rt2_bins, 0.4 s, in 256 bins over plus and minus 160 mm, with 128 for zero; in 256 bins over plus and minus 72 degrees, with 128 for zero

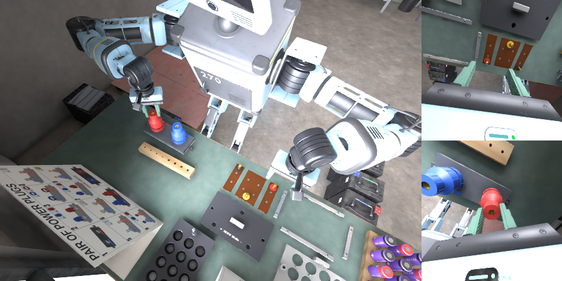R 345 -185 118, 0 0 -100, 62 -79 -1, 35. L 376 359 173, 0 -2 -100, 0 -100 2, 68. Base. Camera 686 270 754, -47 -25 -85, -51 86 3

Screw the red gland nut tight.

0 128 129 128 128 128 53 184 128 128 128 128 128 128 97 128 128 128
